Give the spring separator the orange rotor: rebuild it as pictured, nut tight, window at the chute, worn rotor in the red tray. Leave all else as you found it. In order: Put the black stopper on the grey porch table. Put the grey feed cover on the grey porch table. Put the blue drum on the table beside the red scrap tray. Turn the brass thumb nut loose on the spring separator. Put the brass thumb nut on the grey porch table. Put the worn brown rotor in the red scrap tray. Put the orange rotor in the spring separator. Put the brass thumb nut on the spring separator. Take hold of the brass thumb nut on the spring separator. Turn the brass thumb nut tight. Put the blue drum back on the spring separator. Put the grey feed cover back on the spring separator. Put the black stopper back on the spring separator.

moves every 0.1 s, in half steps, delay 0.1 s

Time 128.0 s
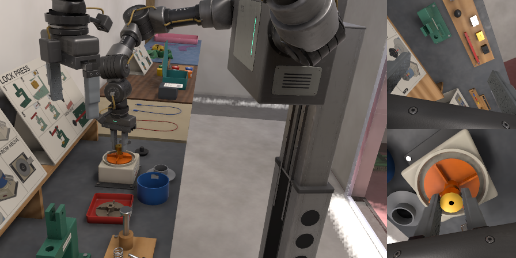C523 R447645536501600500411501545028e457541585 L451558403500600500573500431110e507471380

R498502501500612500500
R498502501500610500500
R498502501501612502500
R498502501500612500500
R498502501500612500500
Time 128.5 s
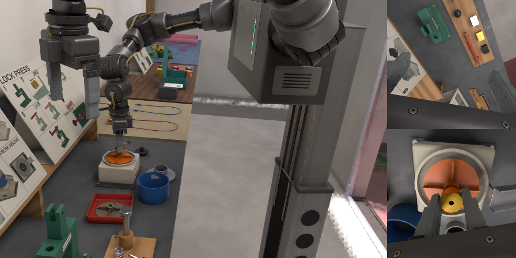C523 R447645536500600499486501599028e460548588 L451558403500600500573500431110e507471380

R498502501500612500500e505516503
R498502501500612500500
R498502501502612499500e499500498
R498502501502610499500
R498502501500610500500e497494497
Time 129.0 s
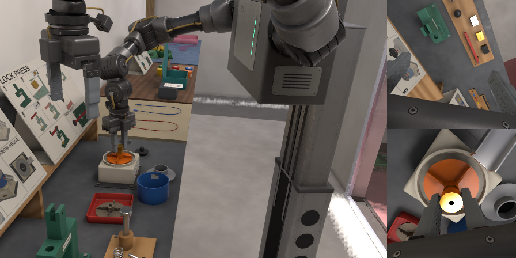C523 R447645536500600499573500568028e461552589 L451558403500600500573500431110e507471380

R498502501500606500500e497492497
R498502501502598499500
R498502501500586500500
R498502501500576500500e497496499
R498502501500564500500
